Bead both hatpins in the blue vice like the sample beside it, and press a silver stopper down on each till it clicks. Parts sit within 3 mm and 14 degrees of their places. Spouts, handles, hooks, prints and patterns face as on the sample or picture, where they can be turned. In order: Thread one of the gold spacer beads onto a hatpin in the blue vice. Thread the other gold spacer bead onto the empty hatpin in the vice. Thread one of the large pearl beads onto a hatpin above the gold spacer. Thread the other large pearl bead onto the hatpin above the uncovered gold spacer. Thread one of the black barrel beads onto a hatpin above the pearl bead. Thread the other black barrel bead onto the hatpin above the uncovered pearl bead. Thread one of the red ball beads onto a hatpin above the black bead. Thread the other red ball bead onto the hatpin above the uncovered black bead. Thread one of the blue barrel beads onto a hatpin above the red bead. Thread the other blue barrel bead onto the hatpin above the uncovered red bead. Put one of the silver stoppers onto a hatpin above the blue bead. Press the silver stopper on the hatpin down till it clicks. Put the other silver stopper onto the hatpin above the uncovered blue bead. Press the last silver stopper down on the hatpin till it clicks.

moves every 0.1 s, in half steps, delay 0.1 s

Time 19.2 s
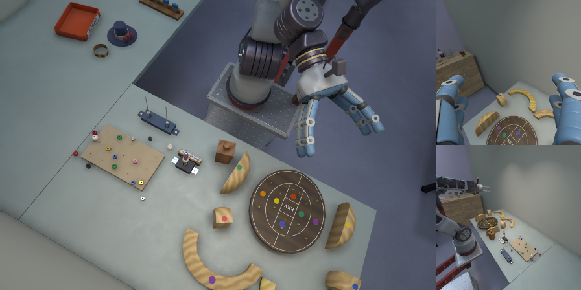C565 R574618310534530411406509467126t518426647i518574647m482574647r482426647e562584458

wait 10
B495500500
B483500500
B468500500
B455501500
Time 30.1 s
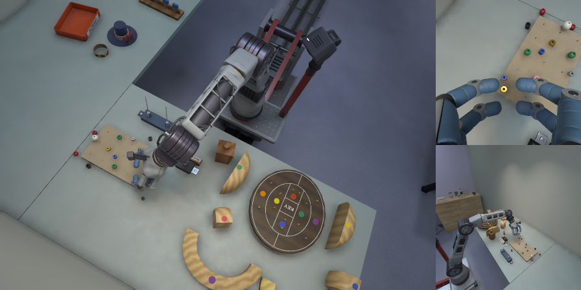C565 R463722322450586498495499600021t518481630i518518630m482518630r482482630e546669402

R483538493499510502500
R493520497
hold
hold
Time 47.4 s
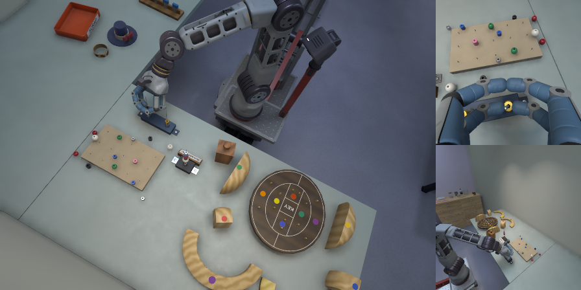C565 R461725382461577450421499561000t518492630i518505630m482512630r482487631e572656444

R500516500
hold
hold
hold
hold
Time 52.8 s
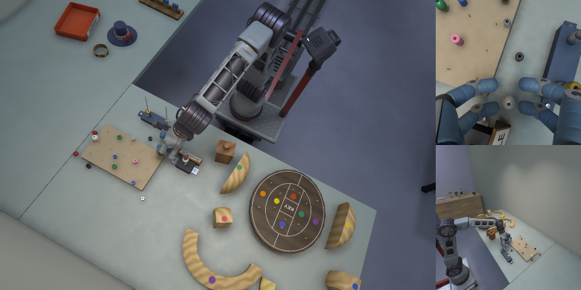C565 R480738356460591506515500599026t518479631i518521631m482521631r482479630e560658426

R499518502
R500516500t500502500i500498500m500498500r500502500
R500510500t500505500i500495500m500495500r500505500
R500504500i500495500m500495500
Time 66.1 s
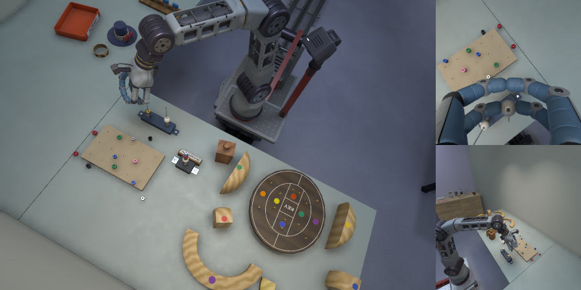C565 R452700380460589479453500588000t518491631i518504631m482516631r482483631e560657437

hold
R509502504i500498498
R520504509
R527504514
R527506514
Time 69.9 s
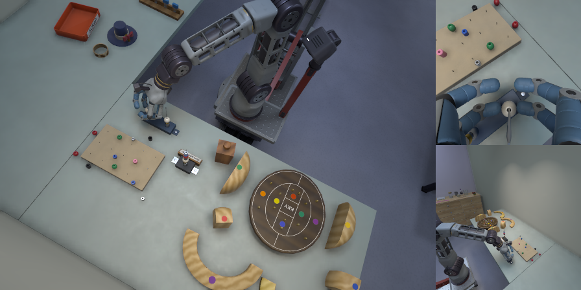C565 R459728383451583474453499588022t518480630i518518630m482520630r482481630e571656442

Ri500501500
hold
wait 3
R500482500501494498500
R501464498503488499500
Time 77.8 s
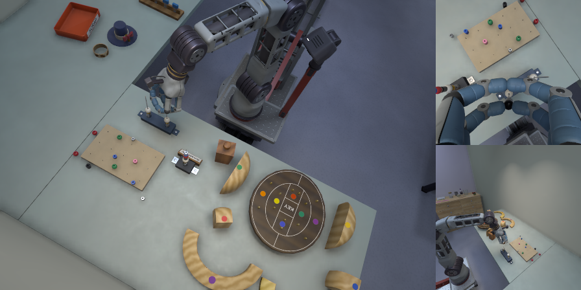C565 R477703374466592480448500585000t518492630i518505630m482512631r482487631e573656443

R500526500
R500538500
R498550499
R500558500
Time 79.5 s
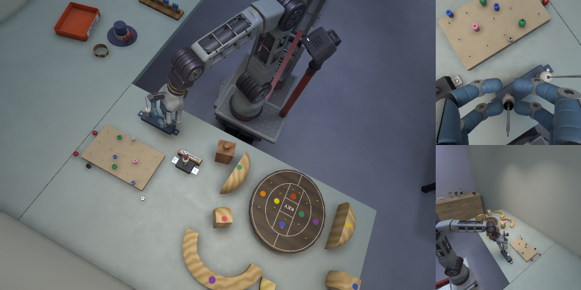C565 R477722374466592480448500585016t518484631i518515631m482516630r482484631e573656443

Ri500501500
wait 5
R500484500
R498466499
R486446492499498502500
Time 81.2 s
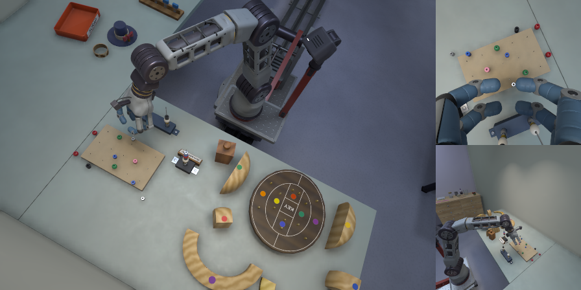C565 R453710357470592473432500574019t518483630i518518631m482517631r482483631e549660427

R424542448497482503500
R424544448497482501500
R424546448499482502500
R424548448499480502500
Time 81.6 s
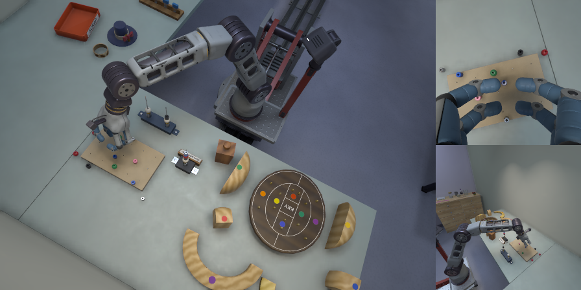C565 R436718345474591468423500563019t518483630i518518631m482517631r482483631e531669416

R425546451497480501500
R428548454497482501500
R439546459499484502500
R459540469499490502500
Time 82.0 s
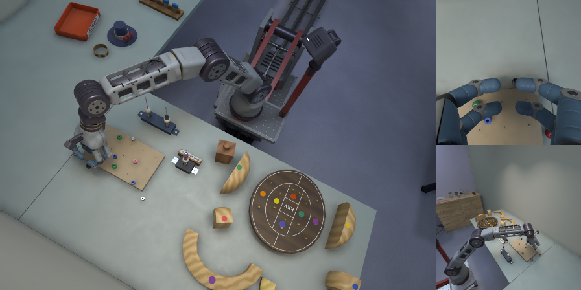C565 R420729335478591464414500551019t518483630i518518631m482517631r482483631e513684406

R477528483497494501500
R490514493
hold
hold
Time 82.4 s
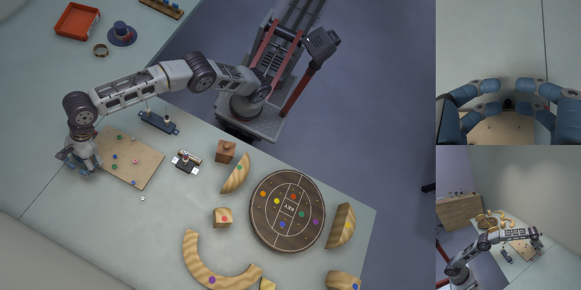C565 R413735330480591463411500546019t518483630i518518631m482517631r482483631e506692402

hold
R502508501
R503516499
R503518499
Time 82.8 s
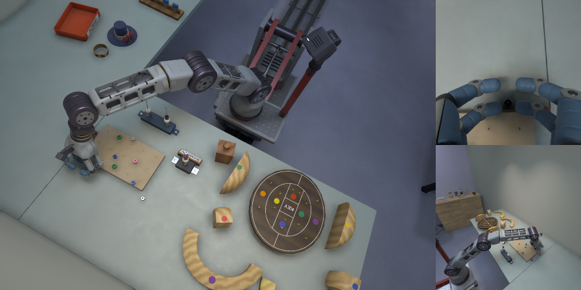C565 R414736330480591463411499547019t518483630i518518631m482517631r482483631e506692402

R502516501
R500516500
R500514500502502501500
R500508500
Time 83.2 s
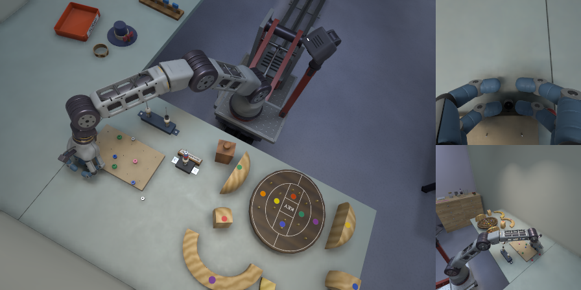C565 R414740330480591463412499547019t518483630i518518631m482517631r482483631e507691402

R500502500
hold
Rt500504500i500496500m500496500r500504500
Rt500505500i500495500m500495500r500505500
Rt500505500i500495500m500495500r500505500
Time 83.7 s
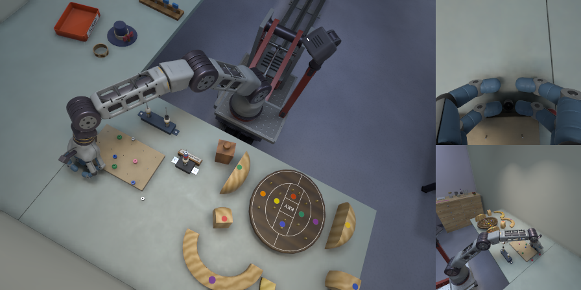C565 R414741330479591464412499547018t518483630i518517631m482516631r482483631e507691402

Rt500504500i500495500m500495500r500505500
Rt500503500i500495500m500499500r500501500
Rt500503500i500495500m500500499r500500499
Rt500503500i500495500m500500499r500500499
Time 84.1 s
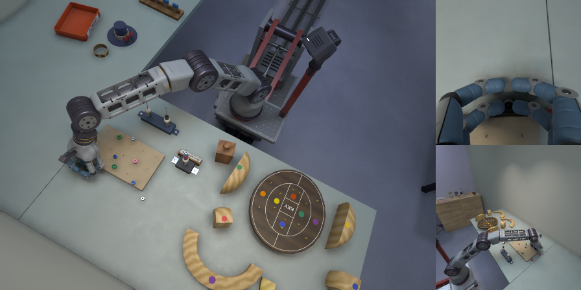C565 R414740330479591464412499547006t518489630i518511631m482513631r482487631e507691402

Rt500504500i500495500
Rt500504500
Rt500504500
Rt500500499i500497498m500497499r500503499
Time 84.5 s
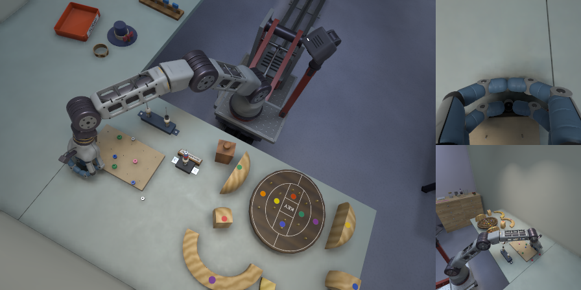C565 R414741330479591464412499547000t518493631i518506632m482513631r482486631e507691402

Rt500500498i500496497m500496498r500504498
Rt500501498i500495497m500495498r500505498
hold
hold
R500492500
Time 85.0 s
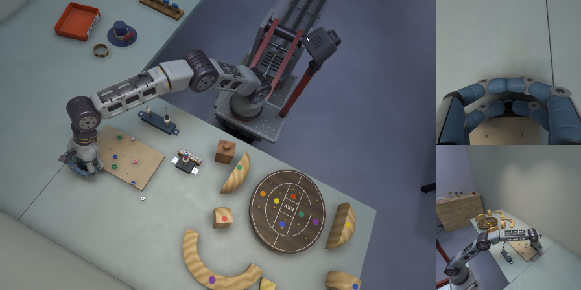C565 R414741330479591464412499547000t518492630i518505630m482513630r482487630e507691402

R500480500
R502460501
R506444507500502500500
R523434527500510500500
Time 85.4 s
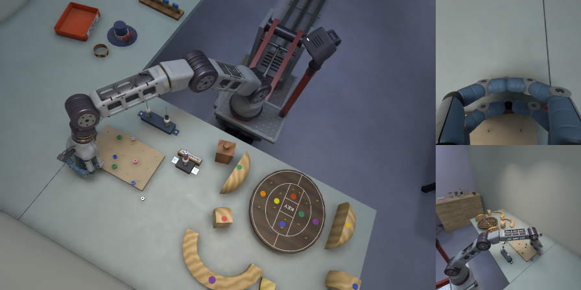C565 R414736330479591464412499547000t518492630i518505631m482512631r482487631e507691402

R541434550500518500500
R554440567500522500500
R558450573501524498500i500497498
R559452575501526498500
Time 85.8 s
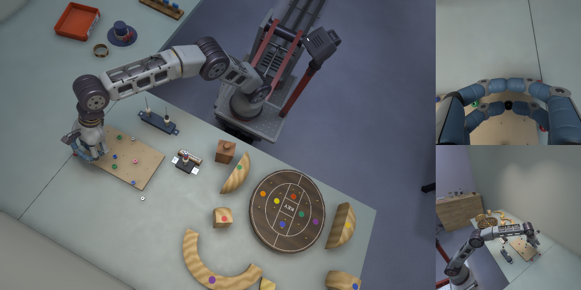C565 R422722340475591466418499557000t518492630i518505631m482512631r482487631e517679409

R559454575503526499500t500501499
R560456574503526499500
R560456574501526498500
R561456576501526498500
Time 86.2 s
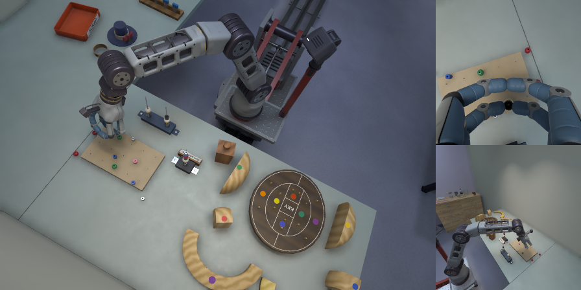C565 R435712356469591472431499572000t518492630i518505630m482512631r482487631e535666421

R560456574503524497500
R557458570503524497500
R551460563501522498500
R540470550501518498500
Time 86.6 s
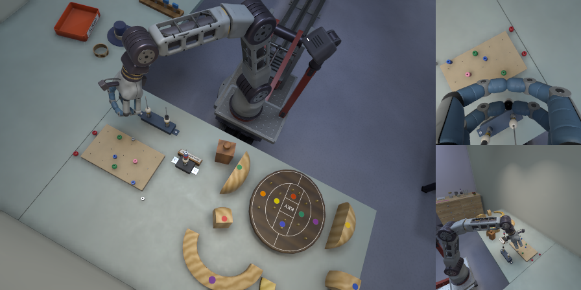C565 R447703372466591478445499584000t518492630i518505630m482512631r482487631e551659431

R525480533503512499500
R513492516
hold
Ri500498498
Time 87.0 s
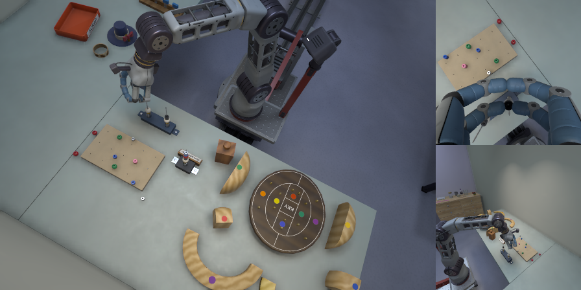C565 R454698381464592482453499589000t518492630i518505630m482512631r482487631e558657436

R501500498500500500500
hold
R509502504
R518506510
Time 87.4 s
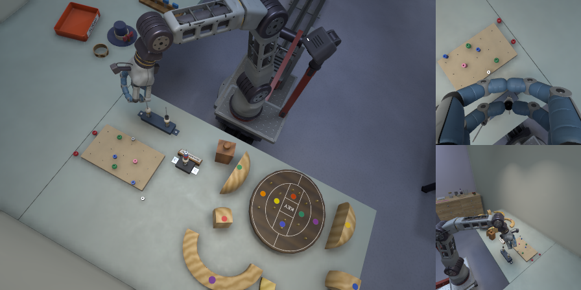C565 R455699381464592482454499589000t518492630i518505630m482512631r482487631e559657436

R525506513
R525508513
R516512509
R505514504
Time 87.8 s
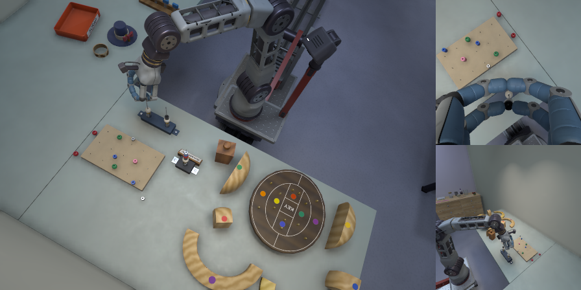C565 R459700383464592482453499589000t518492630i518505630m482512631r482487631e564656439

R500516500
R500518500
R500522500
R500526500
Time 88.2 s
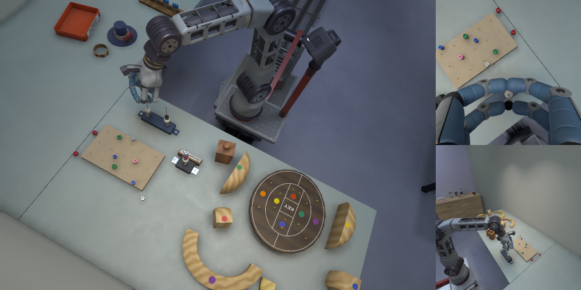C565 R459704383464592482453499589000t518492630i518505630m482512631r482487631e564656439

R502538501
R500550500
R500556500
R500556500
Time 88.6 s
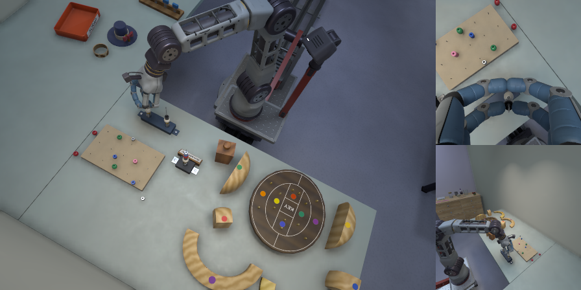C565 R459713383464592482453499588000t518492630i518505630m482512631r482488630e565656439

R500546500
R500532500i500498499
R500516500
R500504500
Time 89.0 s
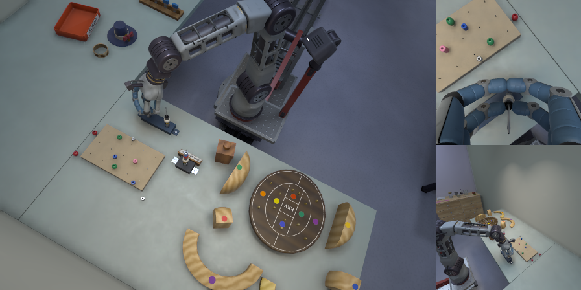C565 R459722383464592482453499588000t518492630i518505630m482512630r482488630e565656439

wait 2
Rt500499500i500499499m500497499r500503499
Rt500494500i500506500m500502499r500499499
Rt500489501i500513501m500506500r500494500
Rt500489500i500515500m500508500r500492500
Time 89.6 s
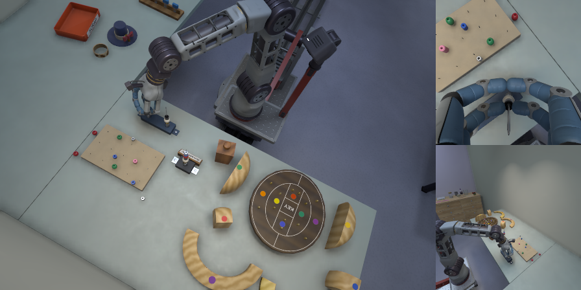C565 R459722383464592482453499588000t518490630i518506630m482512630r482488630e564656439

Ri500511501
Rt500497500
Ri500502500
hold
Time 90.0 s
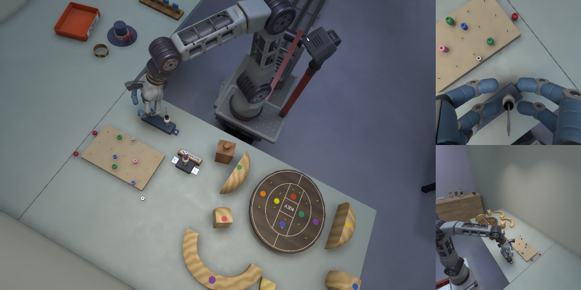C565 R459722383464592482453499588025t518479631i518520631m482520630r482480630e564656439

Rt500501500
Ri500499500
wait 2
R492488494
R478478486500502500500
R454480469499506502500
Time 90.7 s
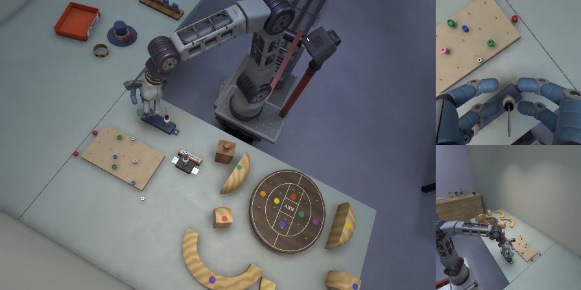C565 R458720382464592482454499589023t518480631i518520630m482520630r482480630e564656439

R431488453498508504500
R415500444498508504500
R412506442498508506500
R412514442498510506500
